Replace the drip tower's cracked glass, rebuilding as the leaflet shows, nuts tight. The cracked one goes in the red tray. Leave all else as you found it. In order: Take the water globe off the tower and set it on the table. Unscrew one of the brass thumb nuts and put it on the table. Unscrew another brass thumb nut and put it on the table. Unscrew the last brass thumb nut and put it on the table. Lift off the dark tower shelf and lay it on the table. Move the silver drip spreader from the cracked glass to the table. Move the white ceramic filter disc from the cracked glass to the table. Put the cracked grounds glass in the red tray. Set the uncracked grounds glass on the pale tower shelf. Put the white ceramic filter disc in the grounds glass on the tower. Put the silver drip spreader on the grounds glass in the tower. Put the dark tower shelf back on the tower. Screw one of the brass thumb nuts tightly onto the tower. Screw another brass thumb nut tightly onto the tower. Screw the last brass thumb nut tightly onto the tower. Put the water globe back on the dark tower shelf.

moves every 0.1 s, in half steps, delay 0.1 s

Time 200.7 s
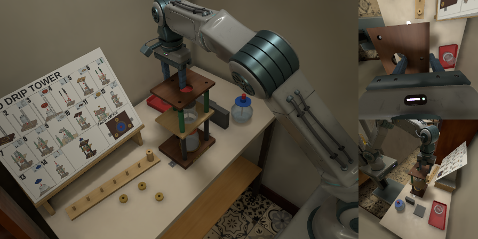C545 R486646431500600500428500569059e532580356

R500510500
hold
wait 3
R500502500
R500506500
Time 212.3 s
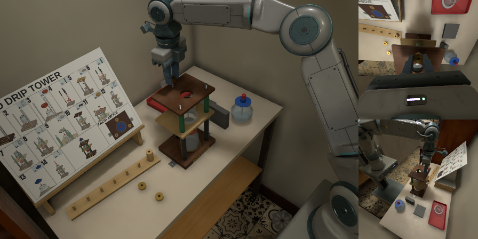C545 R485644432500600500557500582026e562582388

R500518498
R500516500
hold
R500504498
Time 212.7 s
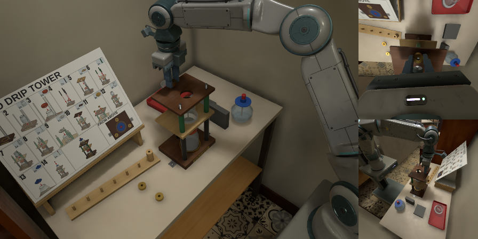C545 R485647432500600500558500582026e562583389

hold
hold
R500502498500546500500
R500502498500592500500
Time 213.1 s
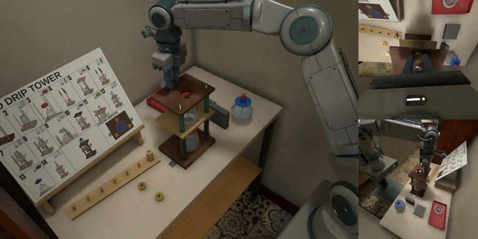C545 R484647432500600500559500581026e562583389

R500502498500616500500
R500502498500618500500
R500502498500620500500
R502502498500620500500
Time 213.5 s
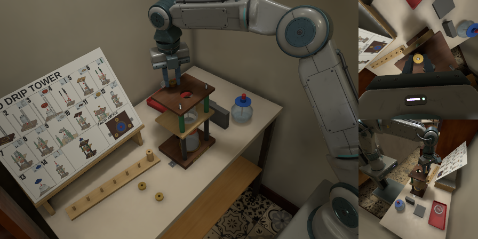C545 R484647432500600501599500515026e559581385

R502502498500620500500
R502502498500620500500
R502502498500620500500
R502502498500618500500
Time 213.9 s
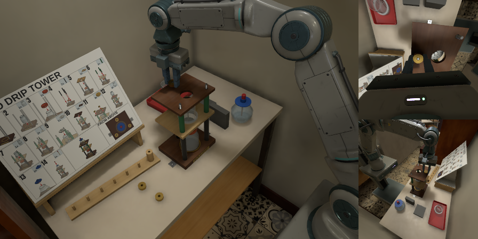C545 R484647432500600500577500437026e556579381

R502502498500618500500
R504502496500620500500
R504502496500620498500
R504502496498620498500
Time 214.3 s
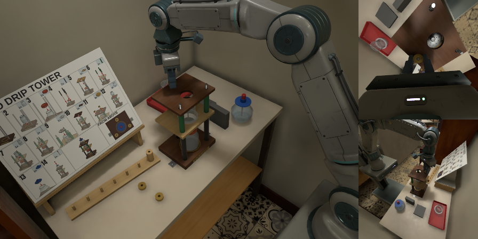C545 R484647432499600501506501400025e553577377

R504502496498620498500
R505502494498620498500
R505502494498620498500
R503502494496618498500e489502491
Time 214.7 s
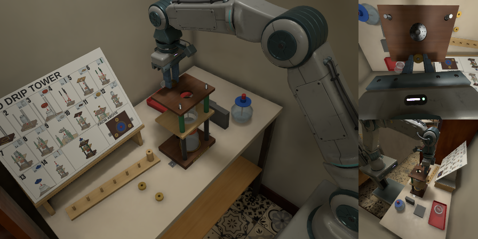C545 R484647433500600501438501422025e550577373

R503502494496618500500
R503502494496620500500
R503502494498620500500
R503502494498620500500
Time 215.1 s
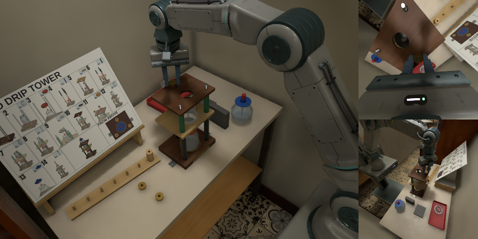C545 R484647433500600500400500503025e547577371

R503502494498618500500
R501502494498618500500
R501502494498620500500
R501504494496620500500
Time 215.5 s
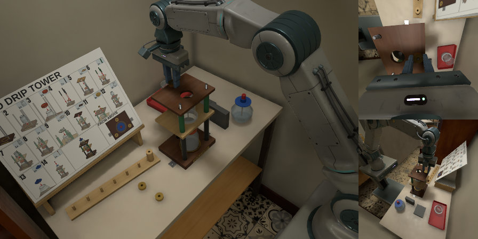C545 R485647433500600501434499576025e544576367

R500504496496620500500
R500504496496618500500
R500504496496618500500
R498504496496614500500
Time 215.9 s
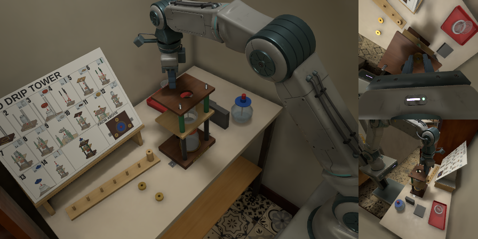C545 R485647432499600501511499599025e541577364

R498504496496590500500
R498504496496562500500
R500504498498546500500
R500504498498542500500
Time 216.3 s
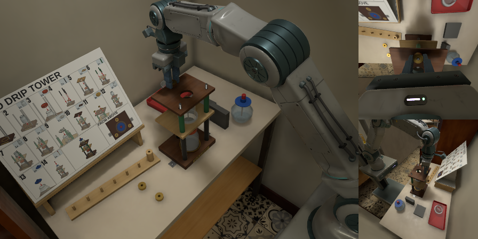C545 R485647432500600501563499578025e538578362

R500506498496542500500e466516480
R500506498498536500500e445528466
R500504498498522500500
hold
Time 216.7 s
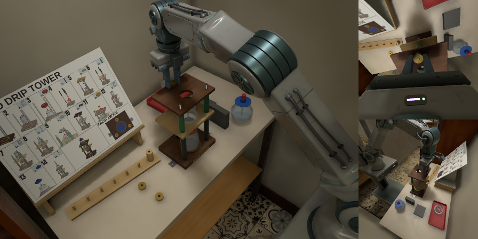C545 R484647432500600501581500559025e532580358

hold
R500504498500500500512
hold
hold
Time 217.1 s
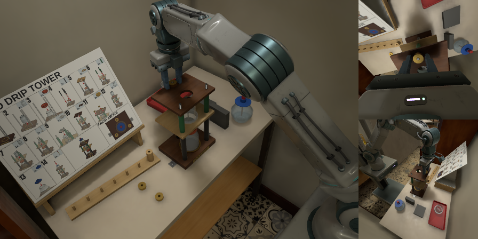C545 R485647432500600500582500557037e530581357

hold
R500500500500486500500
R500500500500446502500
R500500500500406502500
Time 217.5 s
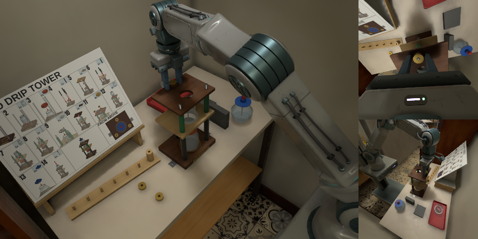C545 R484648432500600500578500563037e530581356

R502498502500386502500
R500498500500382500500
R500500500502382502500
R500500500502382502500
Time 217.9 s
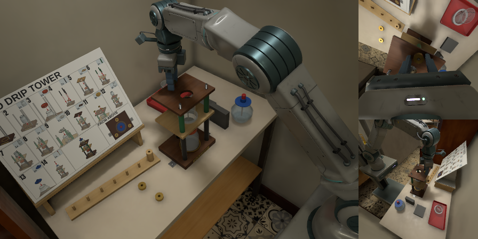C545 R485647432500600500510500599037e534580360

R500500500500382502500
R500500500500382500500
R500500500500382500500
R500498498500382502500
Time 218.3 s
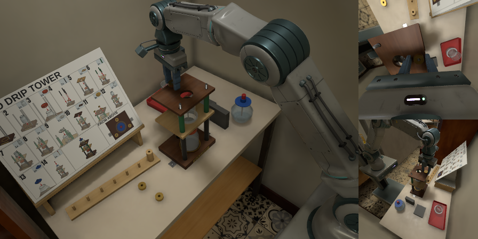C545 R485648432500600500433500574037e538578363

R500500500500382502500
R502500500500382502500
R502500500502384500500
R500500500502384500500
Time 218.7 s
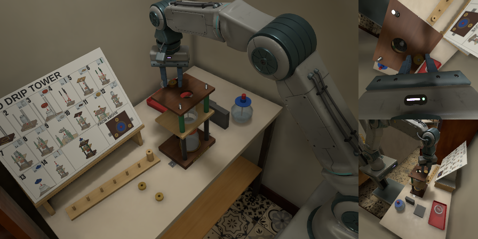C545 R485648432500600499400500501037e542577366

R500500500500382500500e509498509
R500500500500382500500
R500500500500382500500
R500500500500382502500
